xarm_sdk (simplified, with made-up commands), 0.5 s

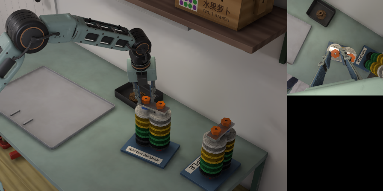R 674 -107 237, 25 13 -96, 71 -69 10, 33. Base. Camera -165 -939 1116, 57 57 -59, 71 -70 0
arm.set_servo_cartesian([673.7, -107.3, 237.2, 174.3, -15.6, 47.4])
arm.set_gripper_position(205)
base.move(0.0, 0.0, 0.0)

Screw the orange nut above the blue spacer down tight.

arm.set_servo_cartesian([674.7, -108.0, 239.3, 180.0, -16.5, 3.0])
arm.set_gripper_position(190)
base.move(0.0, 0.1, 0.0)
